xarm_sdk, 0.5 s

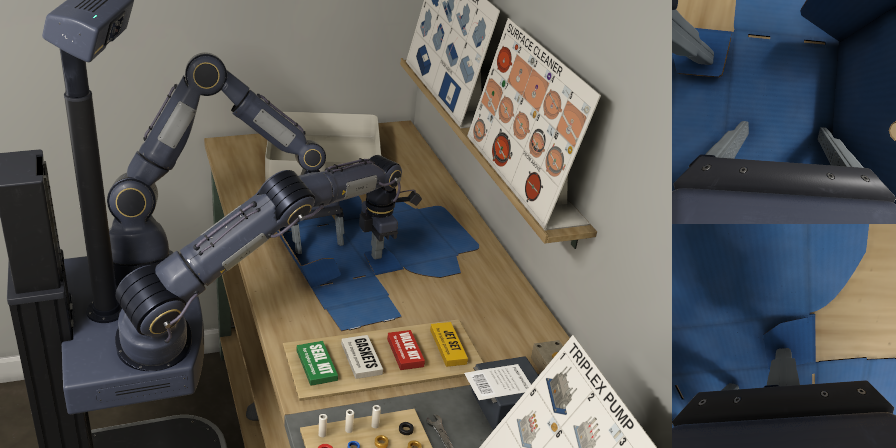R 614 19 888, 0 0 -100, 10 -100 0, 0. L 493 101 877, 4 -34 -94, -99 -10 0, 100. Base. Camera -1 -1623 2102, 25 80 -54, 96 -27 4
right.set_servo_cartesian([614.2, 19.1, 888.3, 179.9, -0.1, 5.6])
right.set_gripper_position(0)
left.set_servo_cartesian([492.7, 101.2, 877.3, -180.0, -20.1, -84.0])
left.set_gripper_position(772)
base.move(0.0, 0.0, 0.0)

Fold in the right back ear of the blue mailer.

right.set_servo_cartesian([629.3, -22.6, 948.5, 179.9, -0.1, 5.7])
right.set_gripper_position(278)
left.set_servo_cartesian([492.2, 100.8, 867.7, -180.1, -19.9, -84.1])
base.move(-0.1, -0.2, 0.0)
